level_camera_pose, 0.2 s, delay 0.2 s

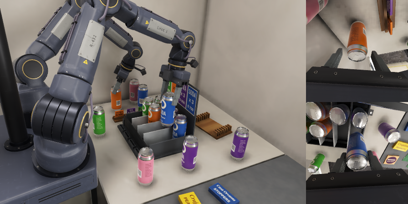R 76 414 852, -16 98 -14, 64 0 -77, 52. L -169 520 1177, -43 90 2, -4 0 -100, 73. Base. Camera 1467, 2 45 89, 100 -4 0
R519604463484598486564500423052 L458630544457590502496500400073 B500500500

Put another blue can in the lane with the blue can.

R520622464484598486564499423046 L458634544458591502496500400073
